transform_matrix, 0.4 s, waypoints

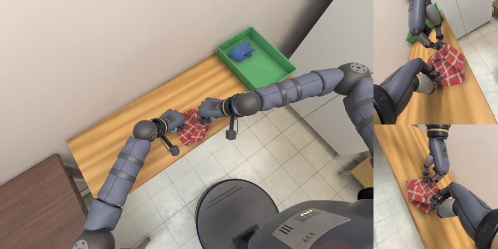R 505 1 58, 0 0 -100, 75 67 0, 0, tips 16 46 121, 24 57 125, 5 47 121, -10 43 56, -22 42 51. L 540 109 25, 2 -5 -100, -33 94 -5, 0, tips 17 -42 122, 25 -53 125, 4 -48 122, -11 -43 56, -22 -42 51. Base. Camera 303 191 751, 31 -16 -94, -48 -88 -1
right matrix: -0.667 0.745 0.002 0.505 0.745 0.667 0.001 0.001 -0.001 0.002 -1.000 0.058; gripper: 0.000; thumb: 0.016 0.046 0.121; index: 0.024 0.057 0.125; middle: 0.005 0.047 0.121; ring: -0.010 0.043 0.056; little: -0.022 0.042 0.051
left matrix: -0.943 -0.333 0.018 0.540 -0.334 0.941 -0.050 0.109 0.000 -0.053 -0.999 0.025; gripper: 0.000; thumb: 0.017 -0.042 0.122; index: 0.025 -0.053 0.125; middle: 0.004 -0.048 0.122; ring: -0.011 -0.043 0.056; little: -0.022 -0.042 0.051
base: 0.000 0.000 0.000

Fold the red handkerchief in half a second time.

right matrix: -0.644 0.765 0.006 0.512 0.765 0.644 0.003 -0.015 -0.002 0.006 -1.000 0.084; thumb: 0.018 0.064 0.112; index: 0.021 0.044 0.120; middle: 0.005 0.041 0.118; ring: -0.010 0.043 0.055
left matrix: -0.921 -0.388 0.021 0.539 -0.389 0.920 -0.050 0.106 0.000 -0.054 -0.999 0.069; thumb: 0.018 -0.064 0.112; index: 0.020 -0.038 0.119; middle: 0.005 -0.041 0.118; ring: -0.011 -0.044 0.056; little: -0.021 -0.041 0.051
